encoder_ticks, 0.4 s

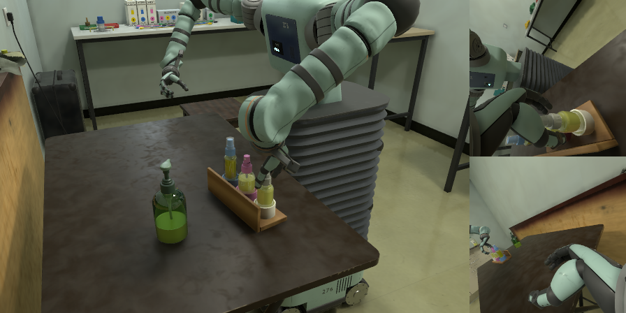R joints 86 90 -124 107 -134 -57 -57, 395 -255 841, -36 87 -35, 93 36 -4, 51, tips 13 7 104, 18 71 105, 3 71 106. L joints 103 95 -124 90 -62 94 -12, 390 428 840, 19 -27 -94, 82 57 0, 45, tips 13 -10 105, 20 -68 105, 5 -68 105. Torso joints 177. Base. Camera 715 1052 1235, -34 -83 -44, -92 38 -1
3030,3074,633,3260,524,1404,1405,51,13,7,104,18,71,105,3,71,106,3216,3131,637,3070,1348,3121,1910,45,13,-10,105,20,-68,105,5,-68,105,177,0,0,2048

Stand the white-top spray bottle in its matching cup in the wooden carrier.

3030,3074,633,3260,524,1404,1405,51,13,7,104,18,72,105,3,71,106,3228,3142,640,3076,1336,3135,1914,45,13,-9,105,20,-68,105,5,-68,105,177,0,0,2048
